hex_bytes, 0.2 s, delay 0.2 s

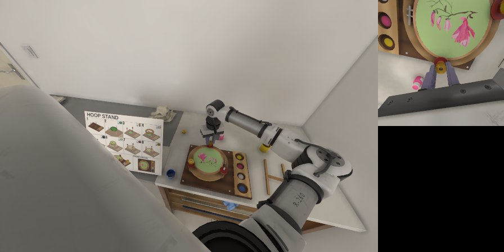R 119 541 454, 1 100 0, -97 1 -26, 24. Base. Camera 647, 0 68 73, 100 0 0

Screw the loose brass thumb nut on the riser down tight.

7FF80080080080BCF1FF3800800800
